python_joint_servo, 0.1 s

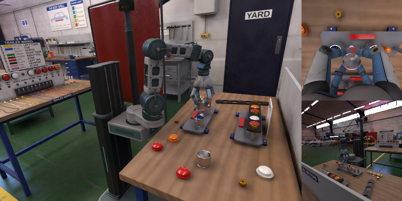R joints 26 -75 -1 111 0 71 4, 414 164 142, 0 0 -100, 71 71 0, 50, tips 0 -35 156, 34 0 157, 0 34 157, -34 0 157. Torso joints 539. Base. Camera 642 -802 524, -48 80 -35, 87 49 -7
arm.servo_j([0.447, -1.302, -0.022, 1.930, -0.003, 1.237, 0.074])
arm.gripper.move(0.050)
arm.move_thumb(0.000, -0.035, 0.156)
arm.move_index(0.034, 0.000, 0.157)
arm.move_middle(0.000, 0.034, 0.157)
arm.move_ring(-0.034, 0.000, 0.157)
torso.move(0.539)
base.move(0.000, 0.000, 0.000)

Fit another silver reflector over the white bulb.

arm.servo_j([0.450, -1.304, -0.021, 1.939, -0.004, 1.225, 0.073])
arm.gripper.move(0.035)
arm.move_thumb(0.000, -0.026, 0.153)
arm.move_index(0.017, 0.000, 0.150)
arm.move_middle(0.000, 0.017, 0.150)
arm.move_ring(-0.017, 0.000, 0.150)
